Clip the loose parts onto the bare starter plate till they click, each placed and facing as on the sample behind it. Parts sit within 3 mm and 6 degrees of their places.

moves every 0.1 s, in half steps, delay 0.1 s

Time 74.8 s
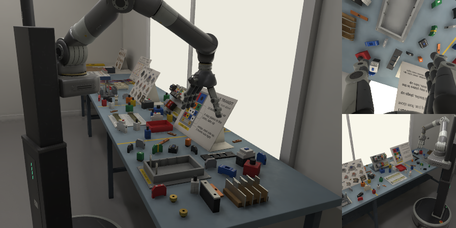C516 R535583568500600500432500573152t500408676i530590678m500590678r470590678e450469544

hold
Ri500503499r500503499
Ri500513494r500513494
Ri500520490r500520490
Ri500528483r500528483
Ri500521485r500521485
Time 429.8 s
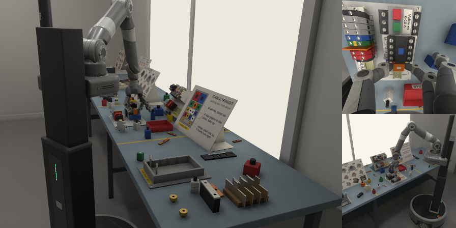C516 R441630713505600502593495536020t500476674i530595677m500520676r470595676e429472668

hold
R500498500t500518493m500473488
R500500500t500500499m500499500
Rt500499500m500501500
Rt500498500m500502500
Rt500497500m500503500
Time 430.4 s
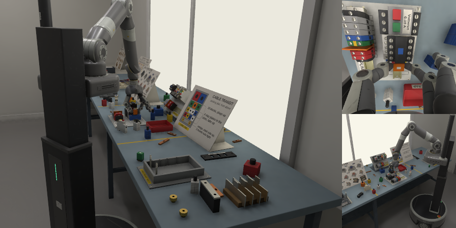C516 R441630713504600502593495536026t500474674i530595677m500523677r470595676e429472668

Rt500495500i500509496m500506500r500509496
Rt500493501i500517491m500507501r500519490
Rt500496501i500521487r500520488
R502498499t500495501i500518487m500506501r500516489
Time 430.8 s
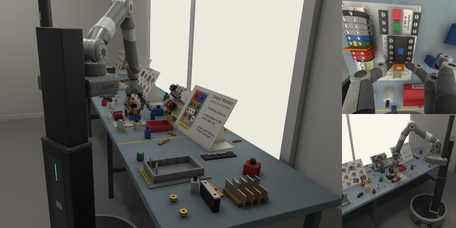C516 R441630713504600502593495536038t500468675i530610669m500529678r470611668e429472668

R501484497t500488501i500512491m500513500r500512490e503488491
R499466498t500480501i500508493m500520500r500509493e500476483
R500444500t500474500i500505496m500525500r500506495e497462471
R500428500t500478500i500503497m500521500e495452460
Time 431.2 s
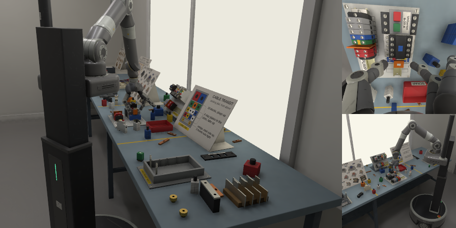C516 R441622713505600502593495536074t500451676i530623659m500548678r470624658e429467664

R499424498e495450457
R500428500e495454460
R500444500e496468469
R500464500499500498500i500503497e496480481
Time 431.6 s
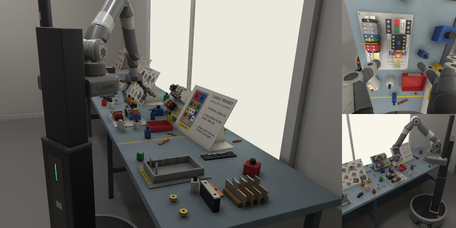C516 R440607713505600502593495536100t500437676i530620661m500561678r470624657e427457655

R500484500i500503497e499492491
Ri500503497e501498497
Ri500503497
Ri500503497
Ri500503497 B500500501
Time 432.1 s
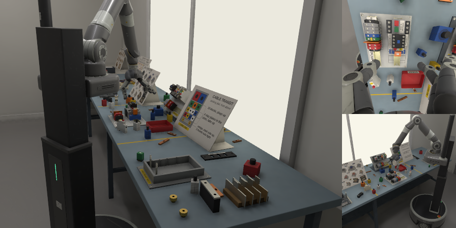C516 R440605713505600502593494536101t500437676i530617663m500561678r470624657e427456654

B496500507
B490500519
B483499534
R494498499500498500500i500506495 B476499547
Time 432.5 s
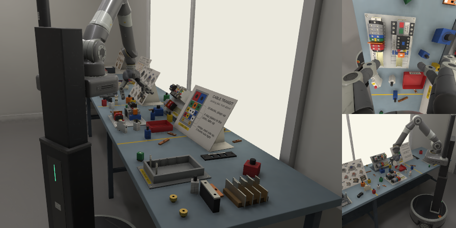C516 R431605712505600502591495541101t500437676i530615665m500561678r470624657e421456652

R494498499 B471498556
B467498565
Ri500505496 B463498570
Ri500505496 B461497573
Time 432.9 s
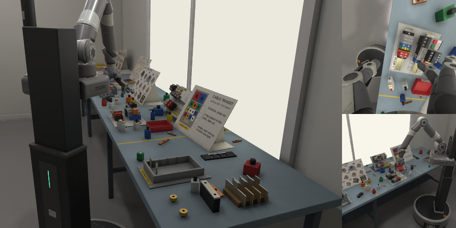C516 R397605704504600503581495558101t500437676i530619662m500561678r470624657e399456644

R499498498i500505496 B462497574
Ri500504496 B463497571
B465497566
B468498559
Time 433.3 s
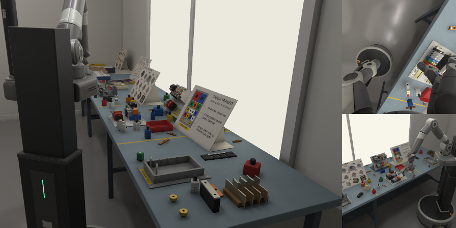C516 R360605687504600504567495574101t500437676i530623658m500561678r470624657e375456629

R503500501 B473498548
B479499538
B486499526
R504502502 B493499513
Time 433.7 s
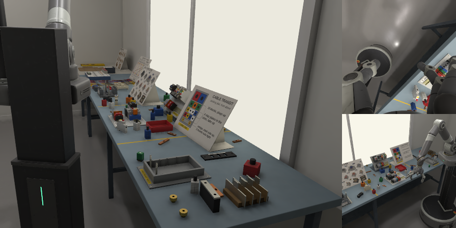C516 R342605674503600504557494582101t500437676i530624657m500561678r470624657e364456617

R504502502 B501499505
B509499505
B518499510
B527500517
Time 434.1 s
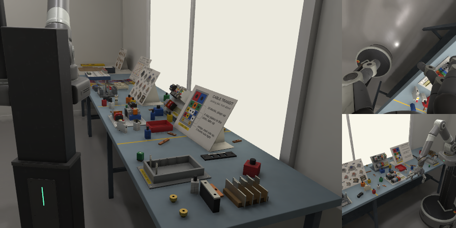C516 R340605676503600504556495583101t500437676i530624657m500561678r470624657e363456621

B535500523
R497500502 B542501526
B549501530
B555501532
